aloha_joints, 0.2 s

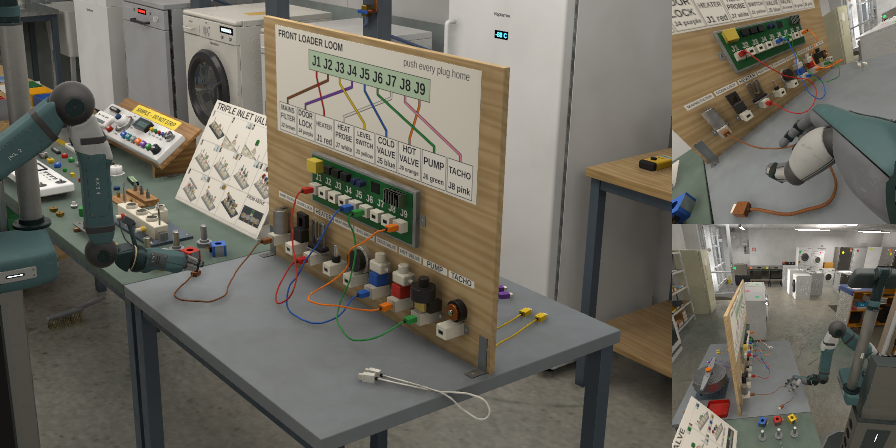R joints -88 47 134 -71 74, 39 531 77, -56 71 -42, 79 62 0, 18, tips 15 24 125, 15 69 125, 6 44 74. Torso joints 668. Base. Camera 2333 -55 995, -87 37 -33, 39 92 -1
[-1.541, 0.817, 2.330, -1.236, 1.294, 0.19, 0.015, 0.024, 0.125, 0.015, 0.069, 0.125, 0.006, 0.044, 0.074, 0.668, 0.000, 0.000, 0.000]

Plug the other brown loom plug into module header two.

[-1.574, 0.829, 2.311, -1.223, 1.296, 0.19, 0.015, 0.023, 0.124, 0.014, 0.069, 0.125, 0.006, 0.044, 0.074, 0.668, 0.000, 0.000, 0.000]
